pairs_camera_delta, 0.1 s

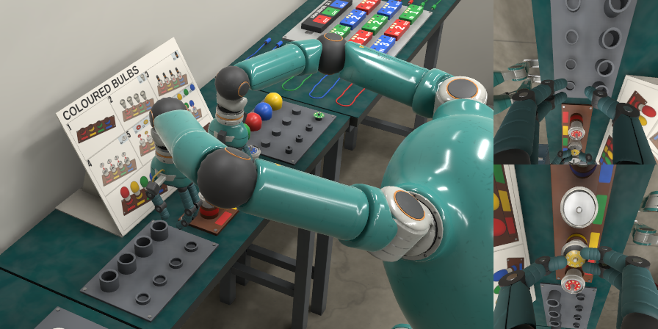R -50 24 1848, -8 83 56, 93 27 -26, 18, tips 0 -20 130, 12 14 130, -12 16 131. L -147 104 1659, -1 82 57, -88 -28 38, 26, tips 0 22 146, 12 -21 147, -12 -21 146. Base. Camera 1143, 2 -82 -57

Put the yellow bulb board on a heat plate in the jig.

R: position x=+0 y=+0 z=+0 rotation rx=+0.0 ry=+0.1 rz=+0.0 grip=-15 thumb thumb_x=+0 thumb_y=+3 thumb_z=-1 index index_x=+0 index_y=-2 index_z=-1 middle middle_x=+0 middle_y=-3 middle_z=-1 | L: position x=+0 y=+0 z=+0 grip=+1 thumb thumb_x=+0 thumb_y=+0 thumb_z=+0 index index_x=+0 index_y=-1 index_z=+0 middle middle_x=+0 middle_y=+0 middle_z=+0 | base forward=+0 left=+0 turn_left=+0.0
